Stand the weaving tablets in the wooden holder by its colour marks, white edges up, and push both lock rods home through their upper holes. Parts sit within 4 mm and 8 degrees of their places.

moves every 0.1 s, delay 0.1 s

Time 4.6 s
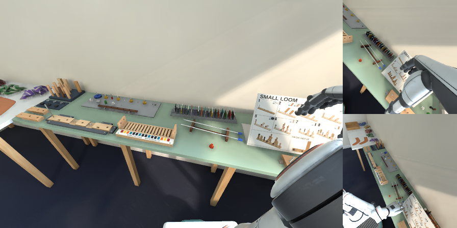C538 R626585337500600500500500600136t521485675i530648677m506649678r482650673l460647646e538538262

hold
Ri499500500m500497500
Ri497500500m500473498r500485502l500497502
Ri494500500m501438479r501441491l502469509
Ri493500499m502423446r502416458l509424494
Rm503444439r503429424l511414454
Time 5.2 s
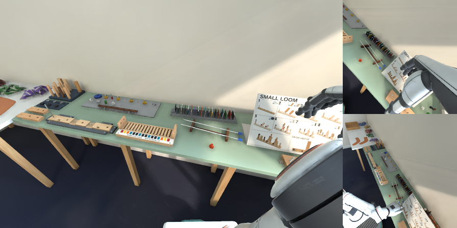C538 R626585337500600500500500600119t521485675i525648677m506601666r483608670l461627654e538538262

Rm502476456r501467433l506445432
Rm501495483r501494465l502484452
Rm500498491l499502479
R499500500i499501500m500500494r501501498l501501494
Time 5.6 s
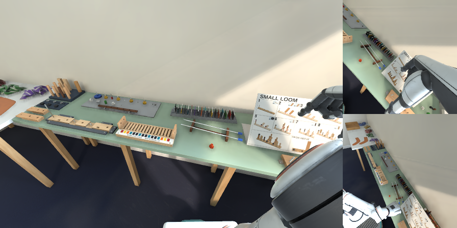C538 R626585337500600500500500600097t521484675i522643678m509562612r485557596l469554590e538538262

R493500502500501500500t500506501i499496500m500500495l501501495
R482499507500502500500t500511501i500490500
R472499516500503500500t500513501i500488500
R464500526500504500500t500513500i500489500
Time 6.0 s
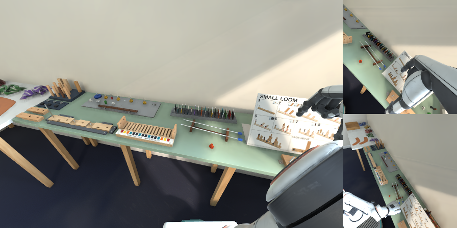C538 R619585341499600500503500600081t522495677i521633678m509562606r486557594l470555585e534538260

R465500535501504500500t500513500i500488500
R470499541501503500500t500513500i500488500
R476499546501503500500t500513500i500490500
R480499549501503500500t500505500i500495500
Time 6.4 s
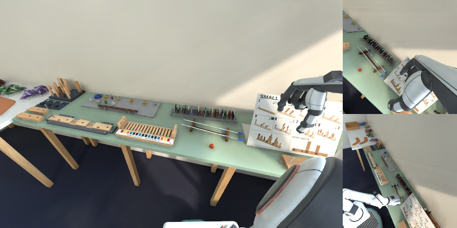C538 R607585356499600499508501600061t522509677i521620678m509562606r486557594l470555585e533539258

R483500549502503500500t500504500i500497500
R484500549502503500500t500499500i500499500
R484502550502503500500t500506500i500493500m500500498r500500498l500500499
R485506550502503499500t500502500i500499500m501500500r500500499l501500500
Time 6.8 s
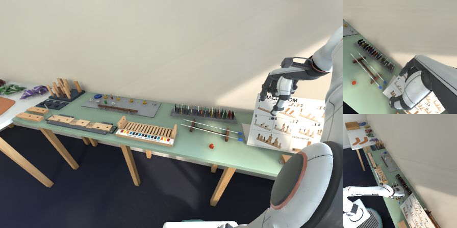C538 R600585377499600499512501599054t522514677i521616678m509562606r486557594l470555585e539538264

R487512549t500506500i500495500m500500499l501500499
R490518547502502500500t499500500i500503500m500500501r500500501l501500500
R493526545502502500500
R495532542502502500500
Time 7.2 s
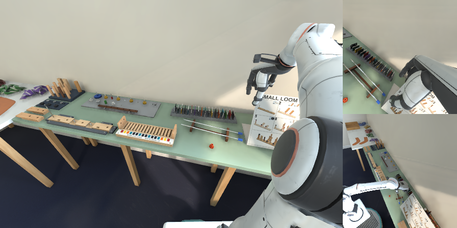C538 R594591398500600500516500599048t521518677i521613678m509562605r486557593l470555584e545540276

R497535538t500499500
R498537537502501500500i500501500
R498538536
R499538536501502499500
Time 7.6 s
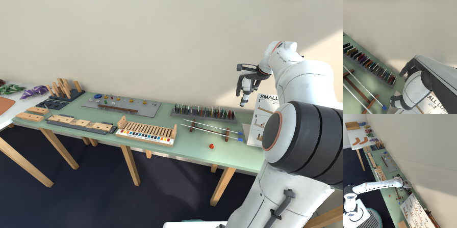C538 R592607415499600500517500598051t521517677i521616678m509562605r486557594l470555584e550544289

R499537536
R498538536502501500500
R499537535502501500500
R499537534
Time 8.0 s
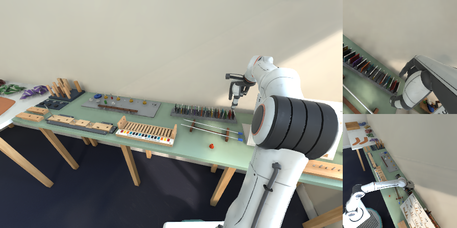C538 R591624431499600500519500598051t521517677i521616678m509562605r486557594l470555584e553551303

R499534527502501499500
R500527515
R501516506502501500500
R501507502
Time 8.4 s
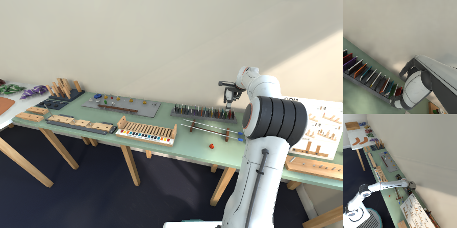C538 R591637441500600501520499598051t521517677i521616678m509562605r486557594l470555584e555556311

R501501500
hold
hold
hold
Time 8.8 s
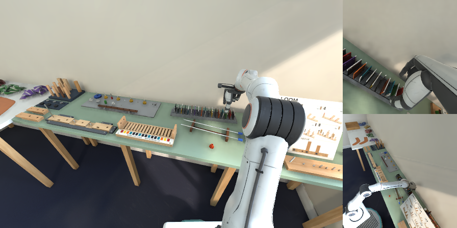C538 R591638442500600502521498598051t521517677i521616678m509562605r486557594l470555584e555556311

hold
R500498498
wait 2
R500500499
hold
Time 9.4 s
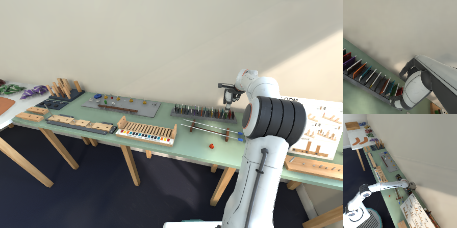C538 R591638441500600502521498598051t521517677i521616678m509562605r486557594l470555584e555556310

R500500499
R498505499
R497510499
R496513498
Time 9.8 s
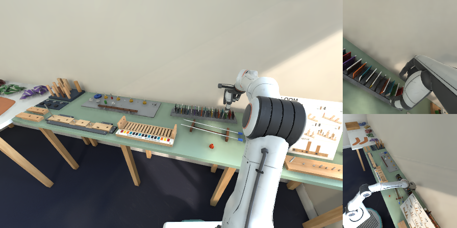C538 R591639441500600502521498598051t521517677i521616678m509562605r486557594l470555584e555556311

R496512499
R497511499
R499510499
R500508499
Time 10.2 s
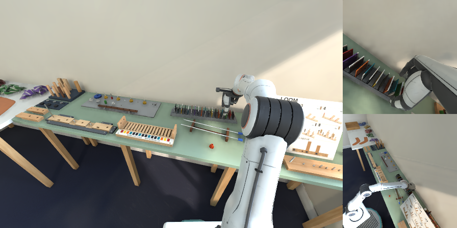C538 R589645441500600502521499598051t521517677i521616678m509562605r486557594l470555584e555556311

R500506499
R500504499
R500501499
hold
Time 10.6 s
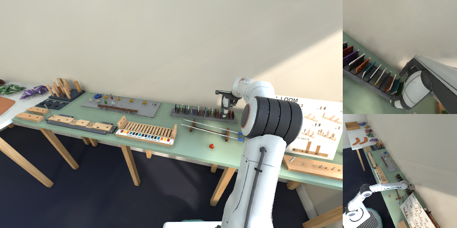C538 R590648441500600502521498598051t521517677i521616678m509562605r486557594l470555584e555557312

hold
Rt500504500i500497500
Rt500505500i500495500
Rt500505500
Rt500504500i500495500
Rt500504500i500495500
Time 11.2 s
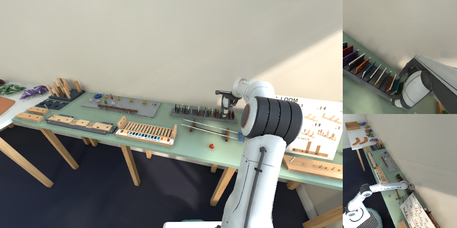C538 R590648441500600502521498598044t521521677i521612678m509562605r486557594l470555584e555557312

Rt500504500i500495500
Rt500504500i500494500
Rt500504500i500494500
Rt500505500i500494500
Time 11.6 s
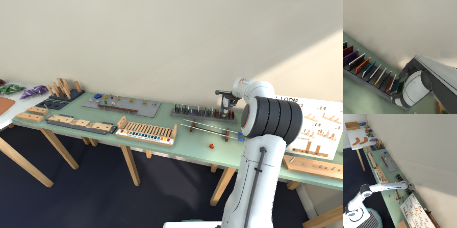C538 R590648441500600502521498598037t521526677i522605678m509562605r486557594l470555584e555557312

Rt500502500i500497500
Rt500505499i500495499m500500496r500500497l500501497
Rt501505499m500499495r500500496l501500496
R500496499t501507499i501493499r500500496l501500496
R500486499m500500495r500500496l501501496
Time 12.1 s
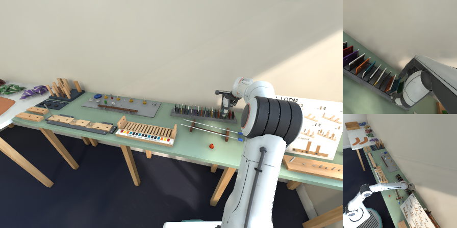C538 R590648441500600502521498598035t521527677i521604678m509561601r486557591l470556581e555557312

R500475499m500500496r500500496l500501497
R500464499
R498460498i500494499m500501497r500501497l500501498
R492465496
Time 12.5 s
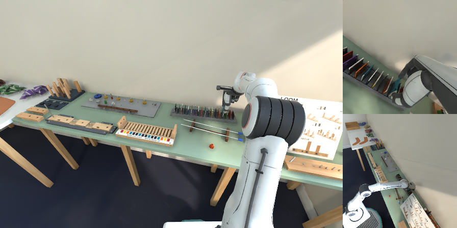C538 R590636441500600502521498598034t521527677i522604678m509561597r486557586l470557578e554554309

R483475493
R471486489m500501499r499502498l500500499
R460494485500501500500
R453498482
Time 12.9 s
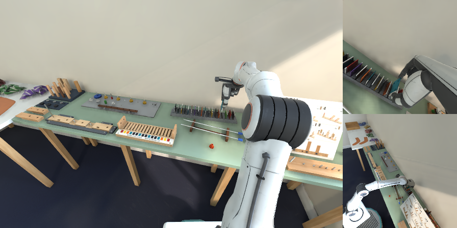C538 R580627438500600502521498598035t521527677i521604678m509563594r486559584l469558576e548549302

R452498481
R452499480499500500500
R452499481499501500500
R451499481
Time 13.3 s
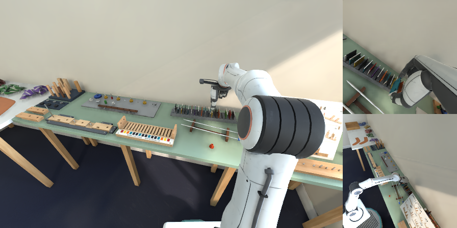C538 R559627430500600502522498597035t521527677i521604678m509563594r485559583l469558576e541544292

R452499481
R451499481
R451499481
R453498481499501500500
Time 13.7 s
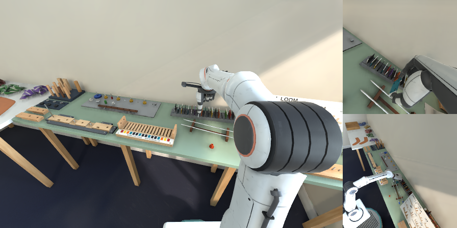C538 R537627422500600503523497597035t521527677i521604678m509563594r485559583l469558576e536541284

R452499481
R452499481
R453499481499500501500
R453499481
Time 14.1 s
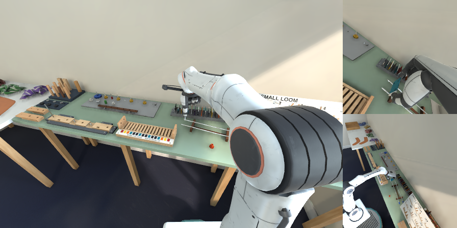C538 R516626414501600502524498597035t521527677i521604678m509563594r485559583l469558576e533540279

R452499481499501501500
R452498481
R455500482
R462505486t499506499
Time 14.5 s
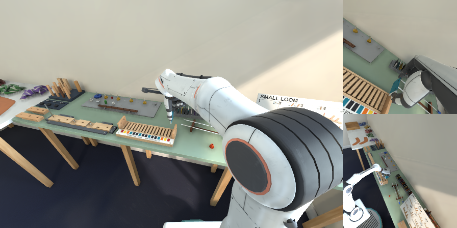C538 R495626406501600502525498597035t521527677i521604678m509563594r485559583l469558576e530540278

R472512489
R485522494
R495529497500500501500
R500528499
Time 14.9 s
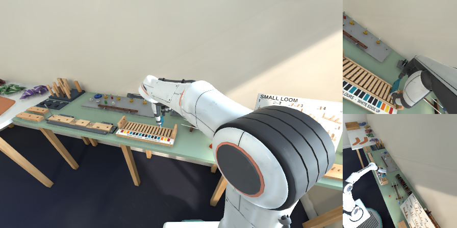C538 R484633403501600501525499597035t520527676i521604678m509563594r485559583l469558576e527541280

R501521499
R502511499
hold
R501499499500500500500
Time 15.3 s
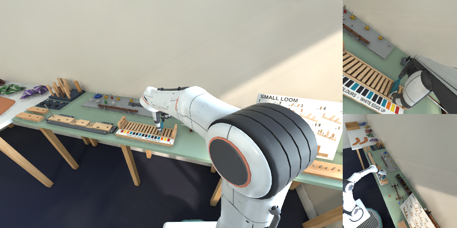C538 R484641402500600501525499597035t520527676i521604678m509563594r485559583l469558576e527541282

hold
hold
R500502500500500501500
R498505500501501502500
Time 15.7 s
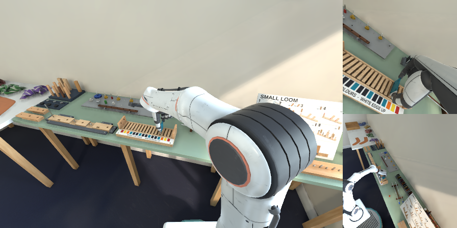C538 R484641402500600501525499597035t520527676i521604678m509563594r485559583l469558576e526541282

R499509499
R500510499
R501511499
R501509499
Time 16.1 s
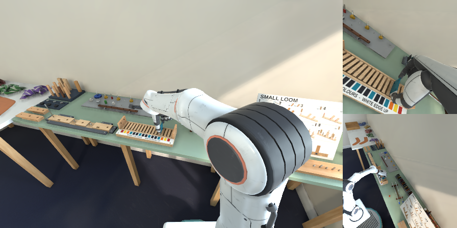C538 R483646402498600502526498596035t520527676i521604678m509563594r485559583l469558576e526542283

R501505499
hold
Rt502506499
hold
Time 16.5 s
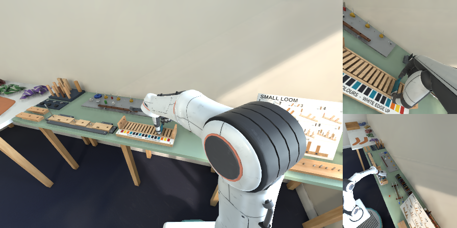C538 R483648402498600502526498596035t520527676i521604678m509563594r485559583l469558576e525542284

Rt501505500i501496500
Rt499501500i500499500
Rt499499500i500501500
Ri500501500
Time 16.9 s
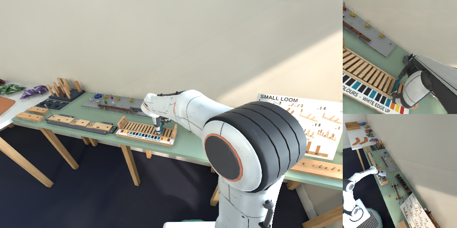C538 R483648402498600502526498597036t521526676i521604678m509563594r485559583l469558576e525542284

Rt500498500i500502500
Rt500497500i500503500
Rt500494500i500507500m500500502r500499502l500499502
Rt500492500i500510500m500499506r500498506l501499505
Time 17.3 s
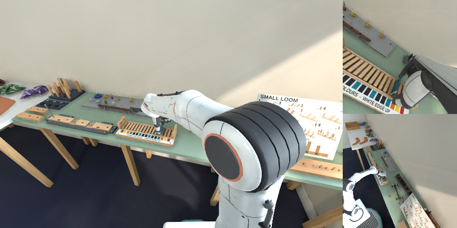C538 R483648402498600502526498596042t520522676i521608678m509563595r486559584l469557576e525542284

Rt501494500m500499508r500498507l501499506
Rt501497500m500499507r500499507l501499506
Rm500500505r500500503
Rm500500503r500500503
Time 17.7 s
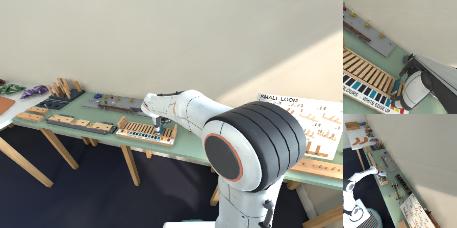C538 R483648402498600502526498596051t521517676i521616678m509562603r486557592l470556583e525542284

hold
hold
Rl501500501
hold
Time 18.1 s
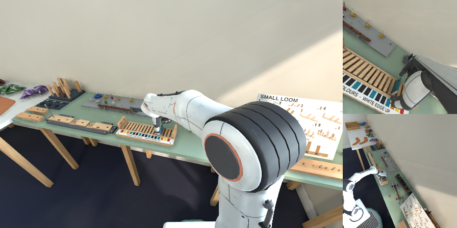C538 R483648402498600502526498596051t521517676i521616678m509562605r486557594l470556584e525542284

R501497499
R501488499
R501479500
R501475499
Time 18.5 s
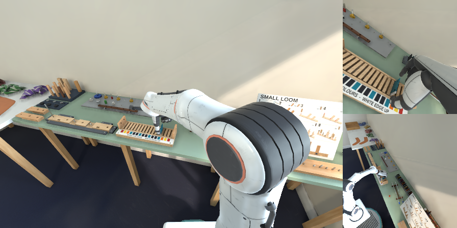C538 R483643403498600502526498596051t521517676i521616678m509562605r486557594l470555585e526542282

R501479499
R500487499
hold
R501500500
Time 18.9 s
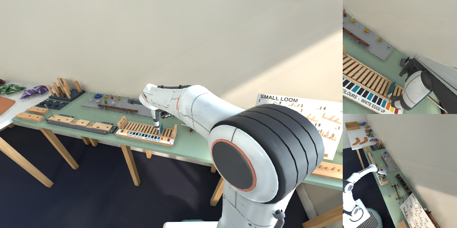C538 R483638402498600502526498596051t521517676i521616678m509562605r486557594l470555585e527541281

hold
hold
R501499499500499500500t500501500
R501499498501496499500t500507500i500494499
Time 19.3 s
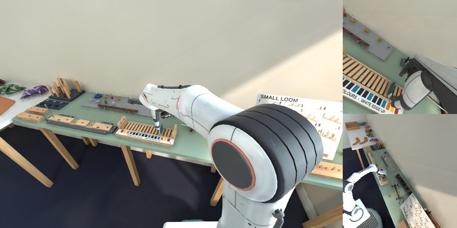C538 R483638402499600502526498597051t521517676i521616678m509562605r486557594l470555585e527541281

R500498498503493497500t500512500i500489499
R500498497505490496500t500512500i500488500
R500498496505488496500t500510500i500489500
R500499495505486495500t500509500i500489500
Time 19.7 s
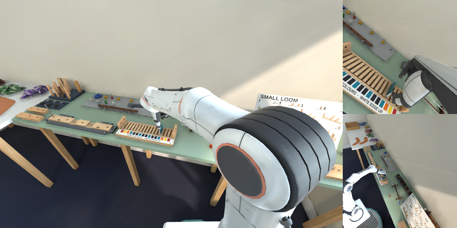C538 R483637402503600508511492599032t521529676i521604678m509562605r486557594l470555585e529540277

R500499496506486495500t500509500i500488500
R499499495506485495500t500510500i500489500
R499499495506485495500t500510500i501489500
R500498495506486494500t500510500i501488500
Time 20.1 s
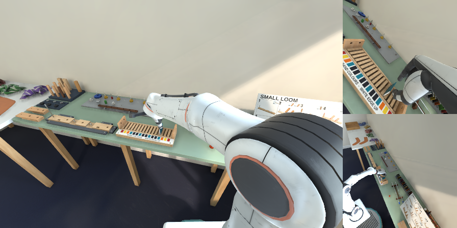C538 R483637401509598518488483598014t521541677i522590678m509562605r486557594l470555585e531539273

R500499495505486494500t500510500i501490500
R500499495505485495500t500509500i500495500
R500499496505485495500t500501499i500497499
R500499496505485494500t501509497i502488497m500500497r500500497l500500497
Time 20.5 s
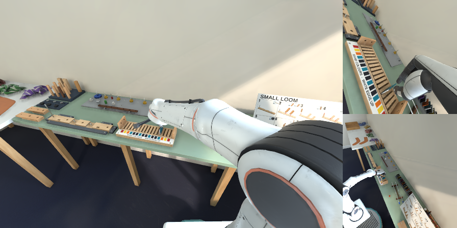C538 R482637399513594530462477589000t521551676i523580678m509562605r486557594l470555585e534539269

R500499496505486494500t500499500i500499500m500500501r500499500l500500499
R500499496506486494500t501508498i501494498m500500499r500500499l500500499
R500499495506485494500t501514496i502489495m500500496r500501496l500501497
R500500495505485494500t499500501i499504501m500500501r500500501l500500501
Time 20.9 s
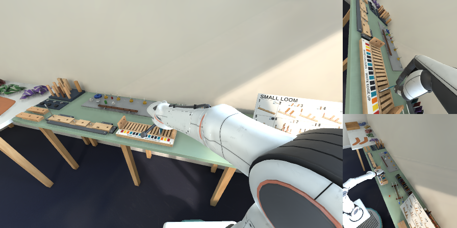C538 R482636398515590540443475578000t522557675i524574676m509562603r486557592l470556583e535538265

R500500496505485494500t499497501i499503501m500500501r500500501l501500500
R500500496505486494500t500497501i500502501m500500499r500500499l501500499
R500501495505486494500t500499500i500501500m500500501r500500501l501500501
R500500496505485494500t501506499i501496499m500500499r500500499l500500499
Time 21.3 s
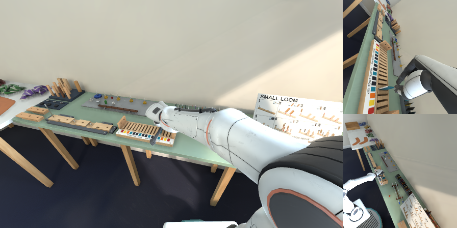C538 R482636397514586550424477561000t521554676i524577677m509562602r486557591l470556582e537538263

R501500496505486494500t501511497i501491497m500500496r500501496l500501497
R501500496504486494500i501492497m500500495r500500496l501501496
R500500497504486494500t499496502i499505502m500500503r500500503l500500503
R500501497504487494500t499495502i499506502m500500503r500499504l501498504
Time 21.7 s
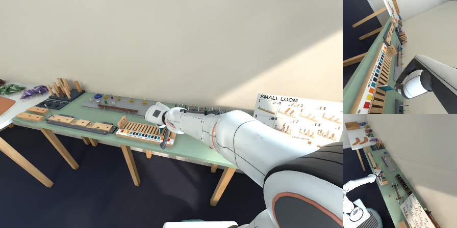C538 R481636396509580560410482539000t521556676i523577678m509562602r486557591l470556582e537538262

R501501497504488494500t500495501m500500503
R501500497503489495500t500498500m500500502r500500502l500500502
R501500497502491497500
R501505498501496498500m500500502
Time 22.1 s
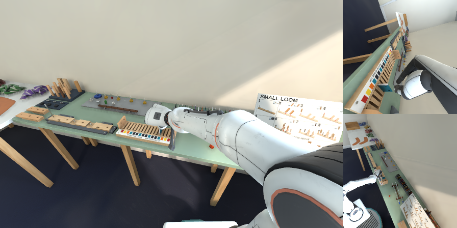C538 R481636395506576564404486525000t521553677i523581679m509562605r486557594l470555585e537538262

R501511499500499499500
R501513500
R501510500
R501506499
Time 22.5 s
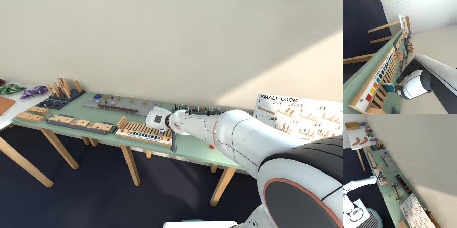C538 R481641395506576564404487524000t521553677i523581679m509562605r486557594l470555585e536538265

hold
hold
hold
R500502499
R500505498
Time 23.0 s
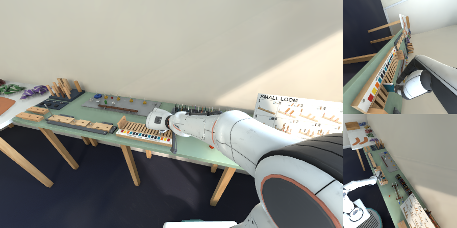C538 R481641395506576564404487524000t521553677i523581679m509562605r486557594l470555585e536538265

R500508498
R501509499
R501510499
R501509499
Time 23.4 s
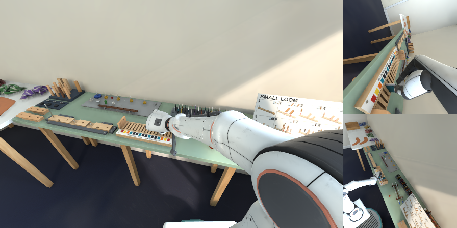C538 R481645395506576564404487524000t521553677i523581679m509562605r486557594l470555585e535539268

hold
hold
hold
hold
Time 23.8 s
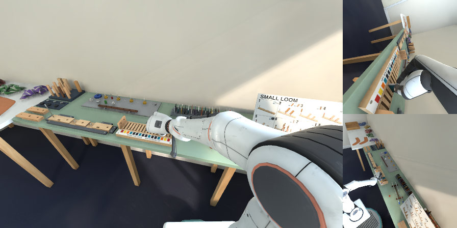C538 R481647395506576564404487524000t521553677i523581679m509562605r486557594l470555585e535539268

Rt500505500i500495500
hold
Rt500505500i501494500
Rt500501499i500497499
Rt501505498i501493497m500500498r500500498l501500498
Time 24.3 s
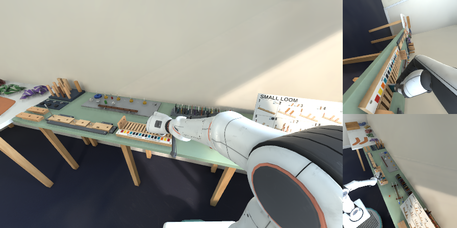C538 R481647395506576565404487524000t521556677i523578680m509562605r486557594l470555585e535539268

Rt501509497i502490496m500499495r500500496l501500496
R501497503t501513496i501493497r500500496l501501496
R503492509t502512496i501495497m500500495r500500496l501501496
R505488514m500500495r500500496l501501496
